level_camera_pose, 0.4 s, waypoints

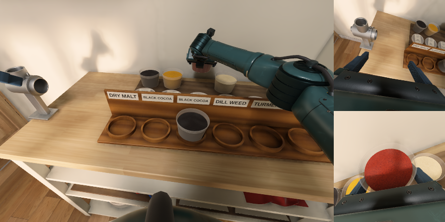R 168 283 673, 25 61 76, 95 -1 -30, 101. L -395 160 291, 8 71 70, 99 0 -10, 110. Base. Head -2 41. Camera 1251, 0 66 75, 100 0 0
R542571418525561576595499470101 L401540323508571570599500490110 B500500500 E500500

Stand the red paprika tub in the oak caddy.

R542571418525561576595499470090 B488500488
